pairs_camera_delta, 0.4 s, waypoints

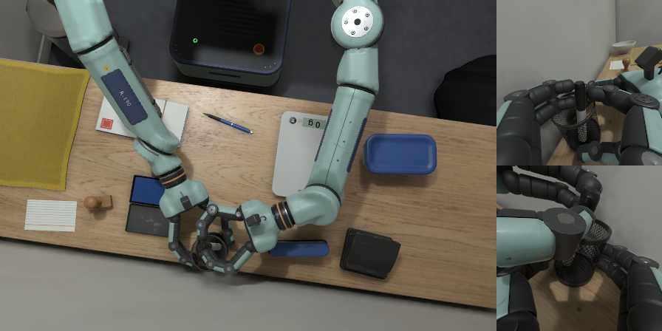R -97 199 887, 40 90 20, -89 43 -14, 74, tips 0 -54 177, 15 44 178, -15 42 178. L -102 181 812, -92 38 12, -34 -90 27, 17, tips 0 23 159, 15 -16 160, -15 -17 160. Camera 945, 0 -11 -99

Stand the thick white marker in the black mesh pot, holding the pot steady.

R: position x=+0 y=+0 z=+0 grip=-15 thumb thumb_x=+0 thumb_y=+12 thumb_z=-1 index index_x=+0 index_y=-11 index_z=-1 middle middle_x=+0 middle_y=-8 middle_z=-1 | L: position x=+0 y=+0 z=+0 grip=+5 thumb thumb_x=+0 thumb_y=+3 thumb_z=+0 index index_x=+0 index_y=-5 index_z=+0 middle middle_x=+0 middle_y=-5 middle_z=+0
